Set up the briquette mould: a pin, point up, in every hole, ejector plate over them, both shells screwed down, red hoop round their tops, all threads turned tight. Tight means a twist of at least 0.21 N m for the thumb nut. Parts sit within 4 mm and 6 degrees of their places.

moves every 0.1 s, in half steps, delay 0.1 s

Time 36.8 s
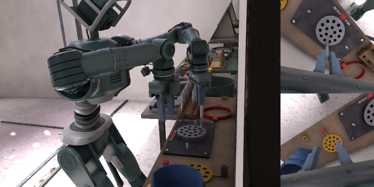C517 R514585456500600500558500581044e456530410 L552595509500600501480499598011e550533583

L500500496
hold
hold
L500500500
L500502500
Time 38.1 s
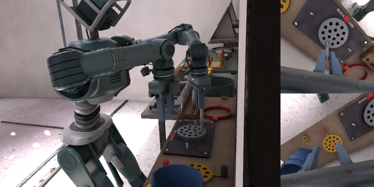C517 R514585456500600500558500581044e456530410 L551597507501600500480500598011e550535581

hold
hold
hold
L498494502502500502500
L498488502
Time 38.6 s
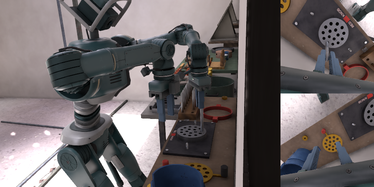C517 R514585456500600500559500581044e456530410 L551597507500600500480500598011e550535581

L500488500
hold
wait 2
L500502500
L500504500
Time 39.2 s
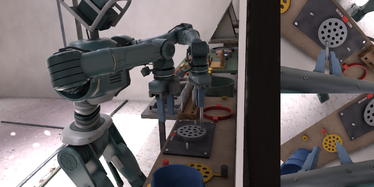C517 R514585456500600500558500581044e456530410 L551595507500600501480499598011e550534581

L500506500
L498508500
L498510500
L500512500
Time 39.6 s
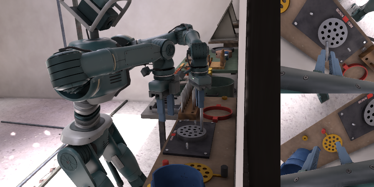C517 R514585456500600500558500581044e456530410 L551597507500600501480499598011e550535581

L500512500
L500510500
L500510502
L500510502
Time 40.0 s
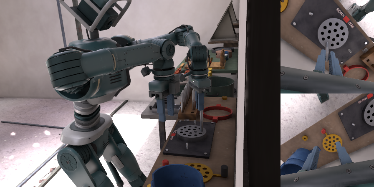C517 R514585456500600500558500581044e456530410 L551600507500600500480500598011e550536581

L500510500
L500510500
L500508500
L500506500500500500510
